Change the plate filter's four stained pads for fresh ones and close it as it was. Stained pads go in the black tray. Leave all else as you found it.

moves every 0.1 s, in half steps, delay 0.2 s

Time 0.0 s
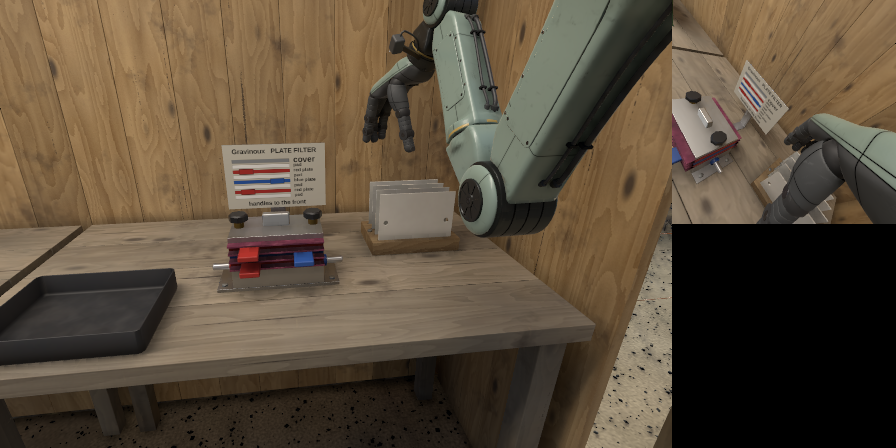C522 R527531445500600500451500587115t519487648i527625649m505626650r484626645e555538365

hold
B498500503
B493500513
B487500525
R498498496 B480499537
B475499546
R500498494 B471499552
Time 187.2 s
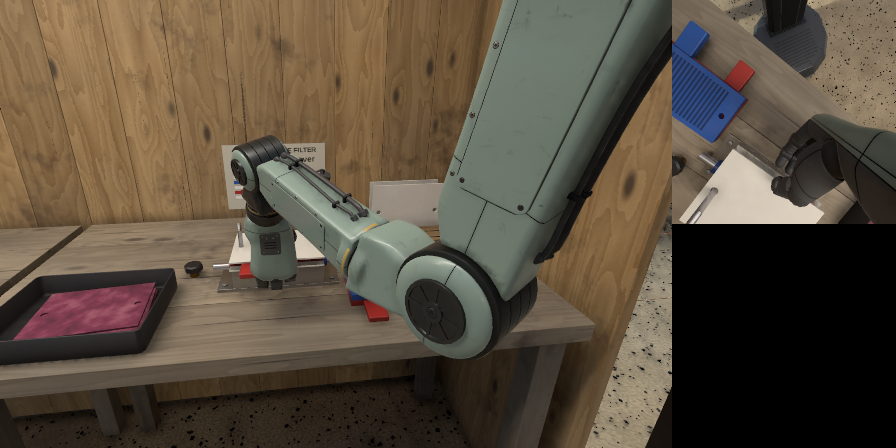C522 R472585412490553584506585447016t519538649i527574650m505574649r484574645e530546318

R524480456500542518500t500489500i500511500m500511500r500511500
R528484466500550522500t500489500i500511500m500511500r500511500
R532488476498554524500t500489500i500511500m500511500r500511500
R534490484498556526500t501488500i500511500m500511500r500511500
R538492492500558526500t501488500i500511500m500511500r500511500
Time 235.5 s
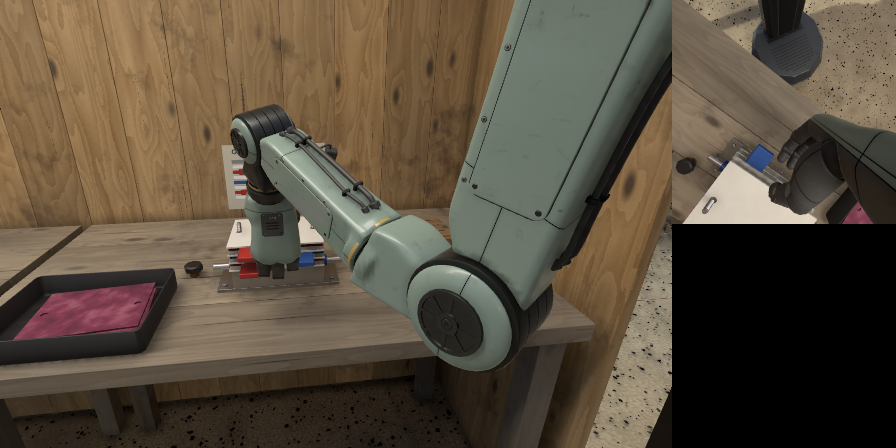C522 R474575409490553584506585448035t519529648i527583650m505584650r484584645e530546318

Rt500496501i500507502m500502501r500498500
Rt500483503i501519503m501513502r501486494
Rt500470501i503533501m502527502r502467470
Rt500467499i503532498m503534500r502468451
Rt500474497i502519498m502528498r502481447
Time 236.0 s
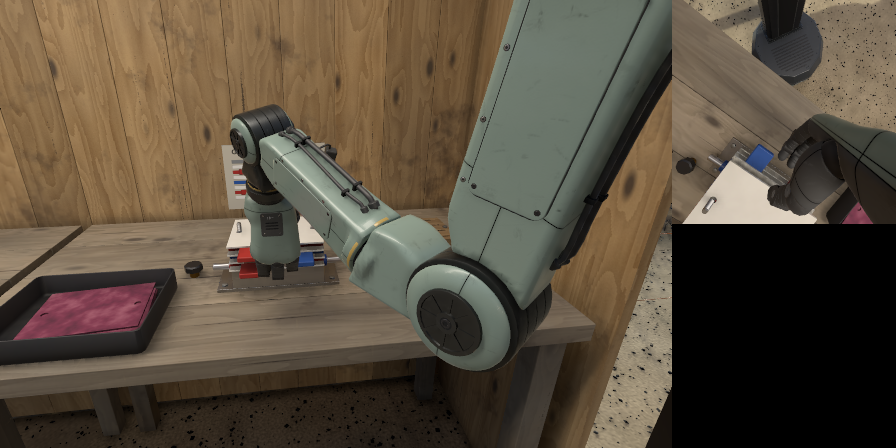C522 R474575409490553584506585448057t519518651i528597652m506592651r484575641e530546318

Rt500486497i501510497r501494469
Rr501500485
Rr500501494
R502498500t500503501i501501500m500499500r500501496
R510484502500502500500t500506501i501498499m500495500
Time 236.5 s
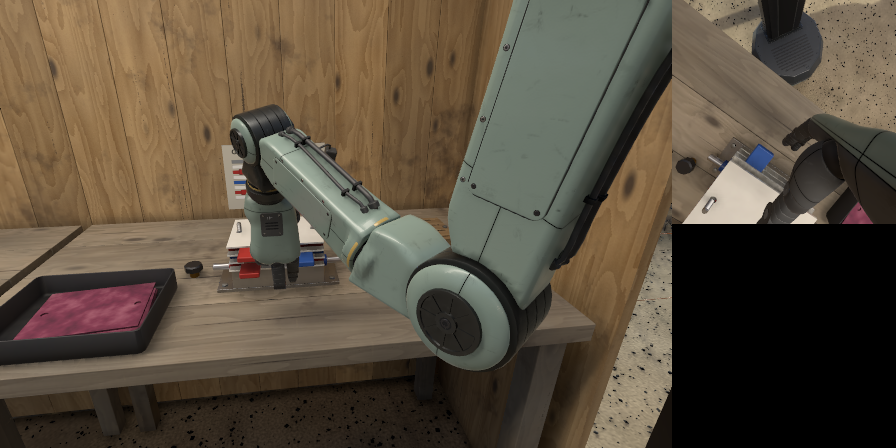C522 R474575409490553584506585448115t519488648i530621651m508625650r487548583e530546318

R522468506498506502500t500510501i500494499m500492500
R550468517498520508500t500511500i500491499m500490500
R574476525498534516500t500510500i500491500m500489500
R580486527496548522500t500510500i500490500m500489500
R576496527496556524500t500511500i500490500m500489500
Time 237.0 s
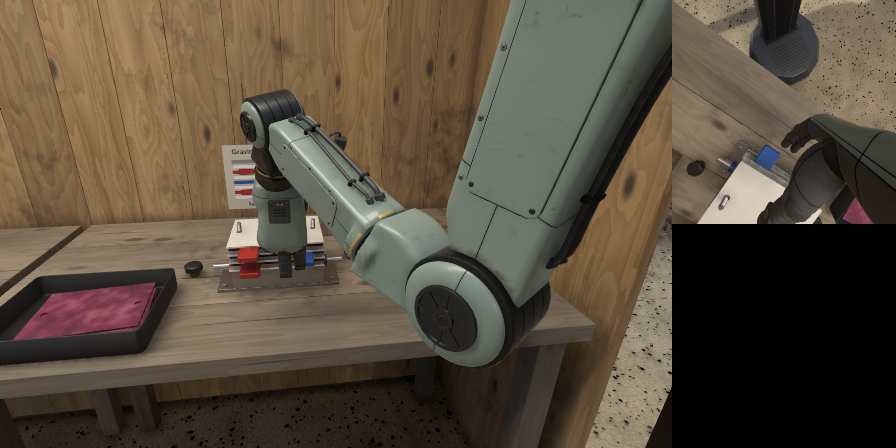C522 R483569412496553584496584446095t519499649i531612650m508615650r487548580e531546319

R570502527496558524500t500511500i500489500m500489500
R568504525496558524500t500511500i500489500m500489500
R566504527496560526500t500510500i500489500m500489500
R566506529496560526500t500510500i500489500m500489500
R568508529498558526500t500509500i500490500m500489500
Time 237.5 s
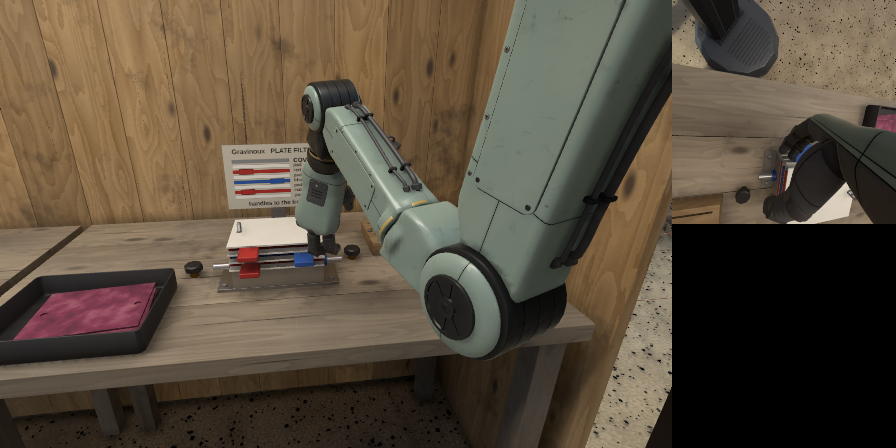C522 R504569419526560575450575458062t519515649i531596650m508598650r487548580e534546321

R568510529498558526500t500509500i500495500m500495500
R566510529498558526500t500502500i500496500m500495500
R568510529498558526500t500503500
R568512529498558526500t500502499i500497499m500497499
R568512529498558528500t501512498i500494499m500494498r500500497
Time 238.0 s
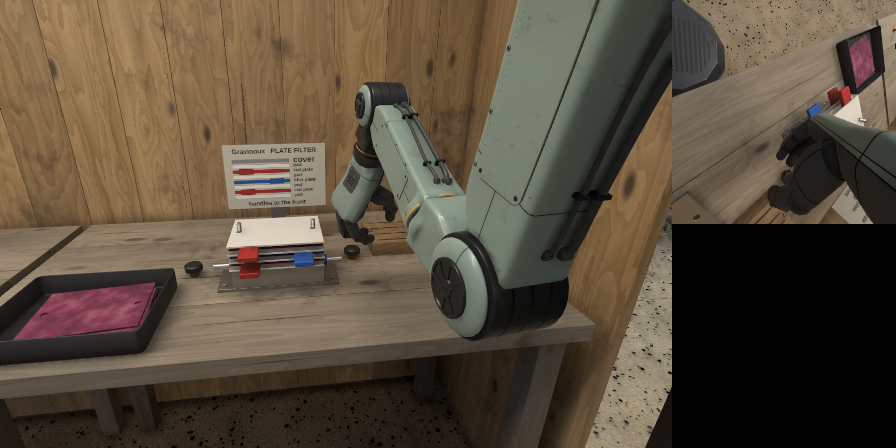C522 R524572426546572552418556494040t519526649i531584650m508586650r487548580e537545326

R568512529500556528500t501500500i501500500m501500500r500500499
R568514529500556528500t501505500i500498500m500498500r500500499
R568516529500558528500t500495501i500503501m500502501r500500502
R570516529500558528500
R570516529502556528500
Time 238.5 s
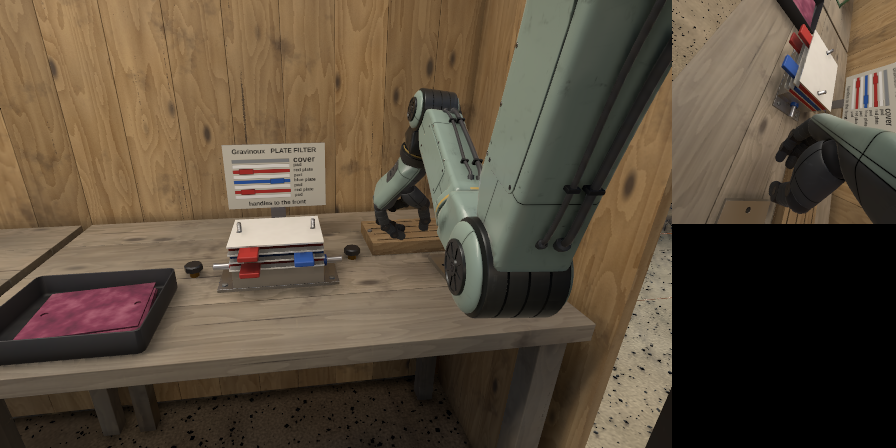C522 R543577433545586523415533542030t520532648i531581650m508582649r487548578e542544332

R568516529502556528500i500501500m500501500
R568518527502556528500
R570518527504556528500
R572520527504556530500
R574524527504554528500
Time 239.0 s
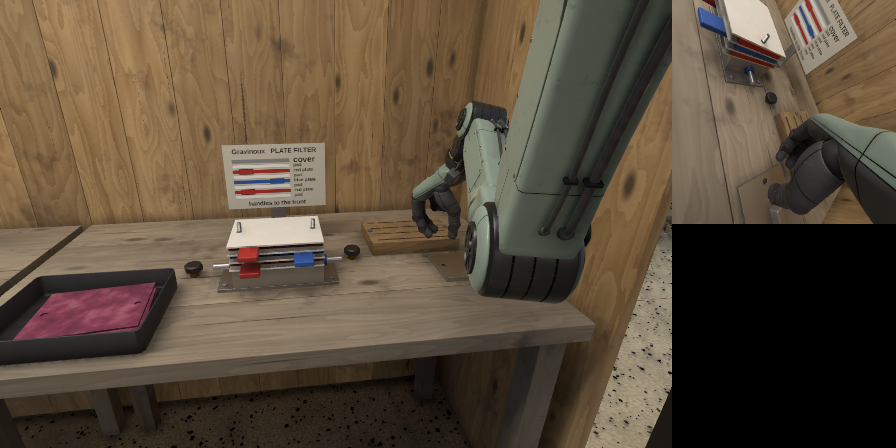C522 R562582440525597503444512582036t520528649i531583650m508584650r487548580e549543336

R580528531504548524500
R580530531506540520500
R562530525504524512500
R540524516502510504500
R518512508
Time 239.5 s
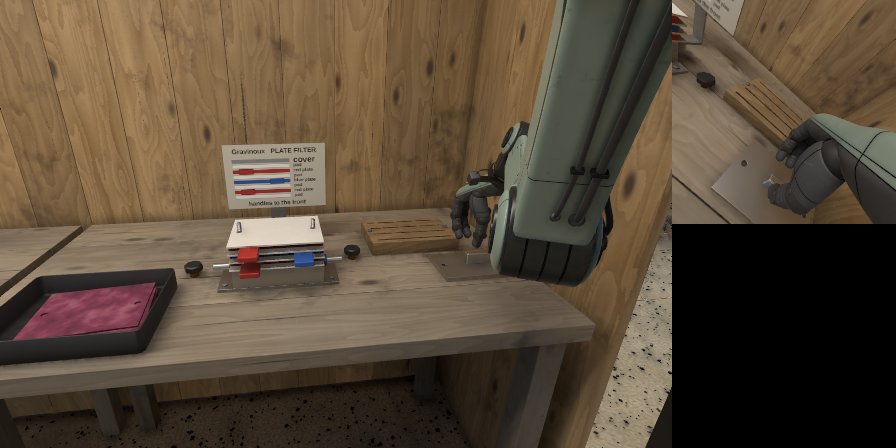C522 R582590448501600499485501599036t520528649i531583650m508584650r487548580e557540342

hold
hold
hold
hold
R498514498
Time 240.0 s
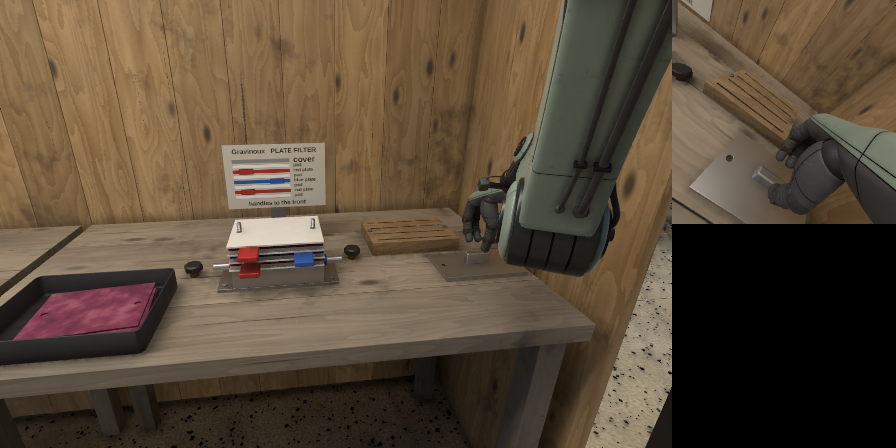C522 R585592450500600500487500599036t520528649i531583650m508584650r487548580e558539343

R498530498t500502500i500497500m500499500
R498534498t500505500i500494500m500495500
R500530498
R500528498t500505500i500494500m500495500
R500524498t500504500i500494500m500495500
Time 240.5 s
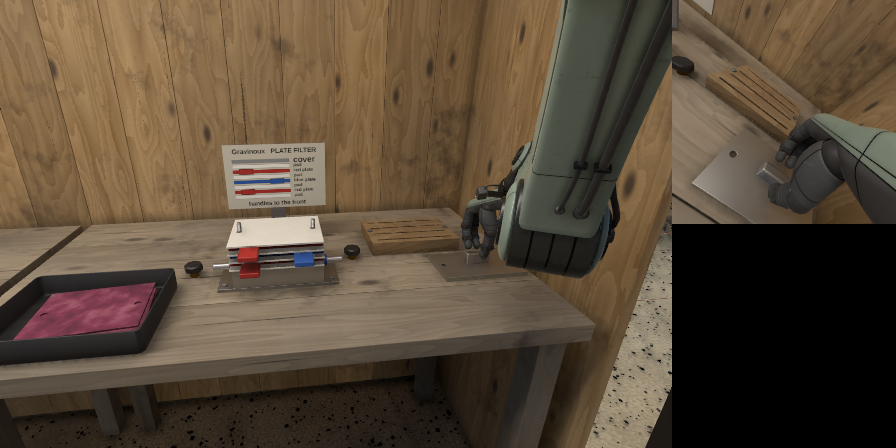C522 R585598450500600500487500599030t520531649i531579650m508581650r487548580e558539342

R498514500t500504500i500494500m500495500
Rt499504500i500494500m500495500
Rt499504500i500499499m500495500
R500500498t500504500m500495500
Rt501505499i499494499m500498499
